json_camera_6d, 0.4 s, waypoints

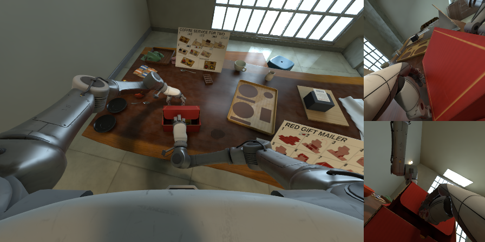R -23 -3 757, 0 -44 90, 0 -90 -44, 0, tips 19 51 132, 25 61 135, 7 58 133, -11 44 65. L -36 -106 872, 7 59 80, -99 15 -3, 59, tips 12 -13 134, 26 -89 135, 7 -89 135, -11 -43 71. Base. Head 0 57. Camera 755, 0 -54 -84
{"right": {"position": [-0.023, -0.003, 0.757], "rotation": [-1.000, -0.002, 0.001, 0.001, -0.896, -0.444], "gripper": 0.000, "thumb": [0.019, 0.051, 0.132], "index": [0.025, 0.061, 0.135], "middle": [0.007, 0.058, 0.133], "ring": [-0.011, 0.044, 0.065]}, "left": {"position": [-0.036, -0.106, 0.872], "rotation": [0.139, 0.789, -0.599, -0.988, 0.155, -0.025], "gripper": 0.059, "thumb": [0.012, -0.013, 0.134], "index": [0.026, -0.089, 0.135], "middle": [0.007, -0.089, 0.135], "ring": [-0.011, -0.043, 0.071]}, "base": [0.000, 0.000, 0.000], "head": [0.000, 0.998]}

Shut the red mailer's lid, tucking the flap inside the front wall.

{"right": {"position": [-0.022, -0.006, 0.758], "rotation": [-1.000, -0.002, 0.001, 0.001, -0.900, -0.435], "gripper": 0.000, "thumb": [0.020, 0.056, 0.131], "index": [0.025, 0.057, 0.134], "middle": [0.007, 0.057, 0.134], "ring": [-0.011, 0.045, 0.062]}, "left": {"position": [-0.036, -0.105, 0.872], "rotation": [0.136, 0.789, -0.600, -0.988, 0.152, -0.024], "gripper": 0.060, "thumb": [0.012, -0.013, 0.134], "index": [0.027, -0.089, 0.136], "middle": [0.007, -0.089, 0.135], "ring": [-0.011, -0.044, 0.070]}, "base": [0.000, 0.000, 0.000], "head": [0.002, 0.997]}
